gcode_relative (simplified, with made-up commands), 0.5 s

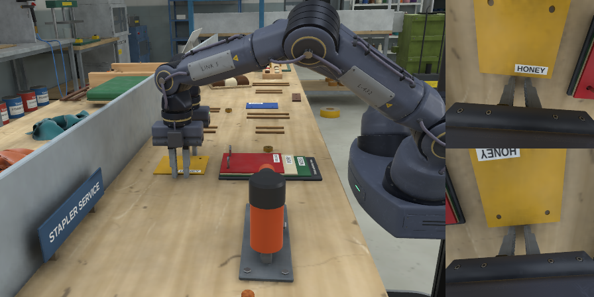R 616 13 12, 0 0 -100, 100 2 0, 16. L 612 158 13, 0 0 -100, -100 -3 0, 16. Base. Camera 415 1030 388, 10 -94 -34, -99 -10 -2

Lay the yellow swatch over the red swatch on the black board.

T1 G91 G1 X-0.6 Y9.5 Z-0.7 A-0.1 B0.1 C0.2 S15.5
T2 G91 G1 X0.7 Y-10.6 Z-0.5
